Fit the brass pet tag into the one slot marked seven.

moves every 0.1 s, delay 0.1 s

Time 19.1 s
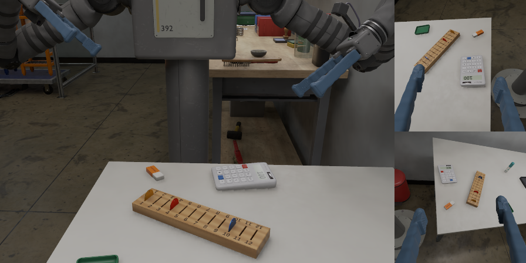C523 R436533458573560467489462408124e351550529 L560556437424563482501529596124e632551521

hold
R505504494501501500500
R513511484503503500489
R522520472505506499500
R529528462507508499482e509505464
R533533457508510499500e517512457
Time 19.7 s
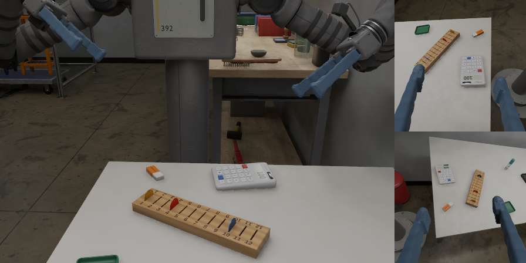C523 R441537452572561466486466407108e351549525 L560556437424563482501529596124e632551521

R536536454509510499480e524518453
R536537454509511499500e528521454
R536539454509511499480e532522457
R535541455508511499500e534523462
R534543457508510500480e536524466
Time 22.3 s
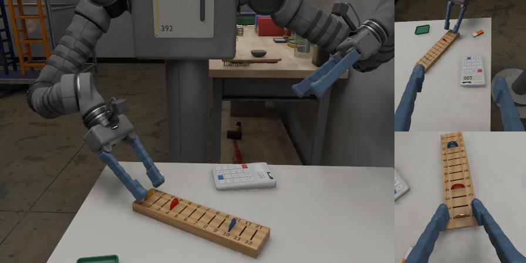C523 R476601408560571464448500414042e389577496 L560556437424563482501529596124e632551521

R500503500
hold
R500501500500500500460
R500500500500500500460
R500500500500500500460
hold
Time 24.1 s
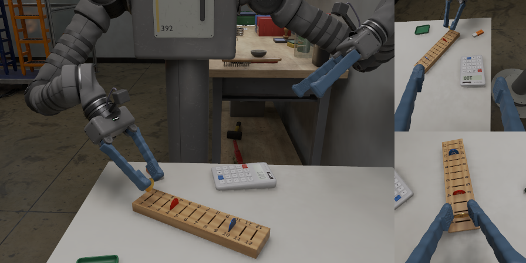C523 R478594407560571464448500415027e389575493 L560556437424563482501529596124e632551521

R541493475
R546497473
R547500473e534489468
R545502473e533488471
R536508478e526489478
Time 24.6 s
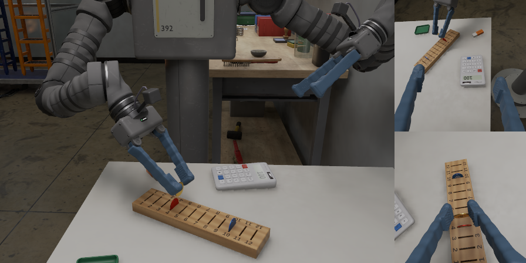C523 R496592396560572464448501414027e403572480 L560556437424563482501529596124e632551521

R527515483e519493486
R516518490e510498494
R508516495
R503511498
hold
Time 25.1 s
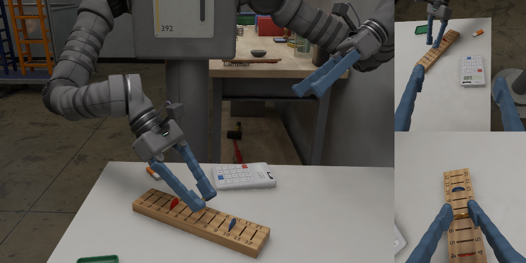C523 R505598391560571464448500414027e410569474 L560556437424563482501529596124e632551521

hold
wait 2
R500501501
R500503501
R500505501
R500506500
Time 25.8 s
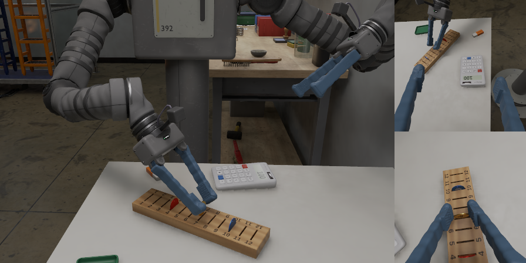C523 R505599391560571464448500414027e411570475 L560556437424563482501529596124e632551521

R500506500
R500507500
R500507500
R500506500
R500504500
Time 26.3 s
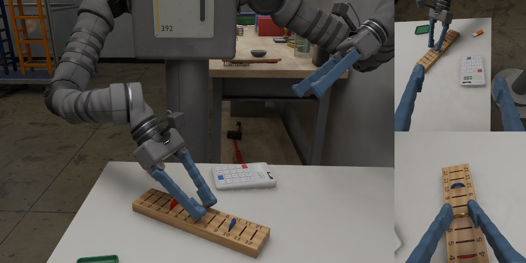C523 R505602391560571464448500414027e411571475 L560556437424563482501529596124e632551521

hold
R500501500
hold
hold
R500500500500500500515
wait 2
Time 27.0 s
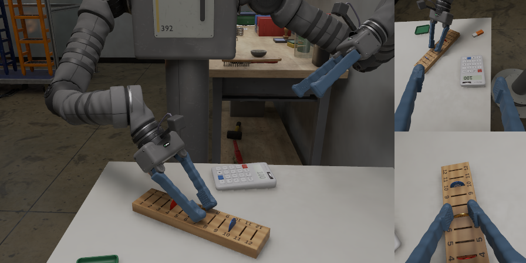C523 R505603391560571464448500414027e411571476 L560556437424563482501529596124e632551521

hold
hold
hold
R499493501
R498480502
R493466506
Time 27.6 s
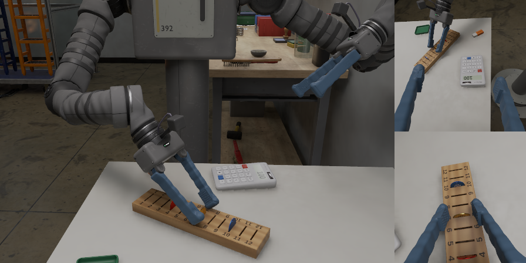C523 R505602391560571464448500414042e411571476 L560556437424563482501529596124e632551521

R487455513
R481454520
R478459524e471490503
R481471521
R488484514
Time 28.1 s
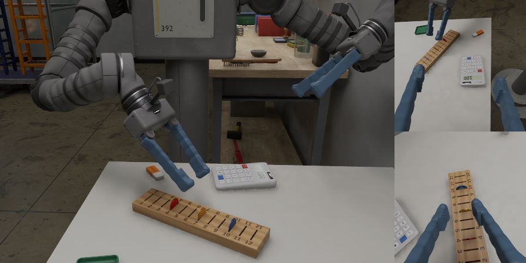C523 R499586397560571463448500415042e402566474 L560556437424563482501529596124e632551521

hold
hold
hold
hold
hold
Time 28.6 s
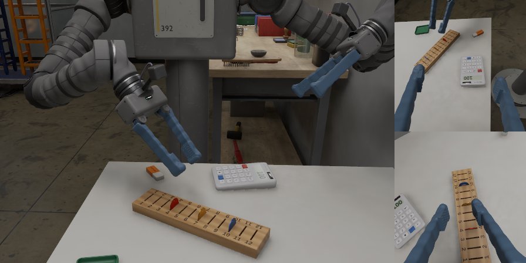C523 R496582400560571464448500415042e399565475 L560556437424563482501529596124e632551521

hold
hold
hold
hold
hold
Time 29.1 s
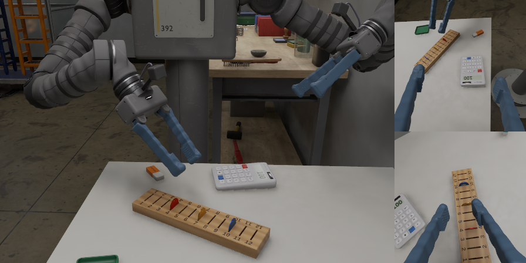C523 R496582400560571464448500414042e399565475 L560556437424563482501529596124e632551521

done
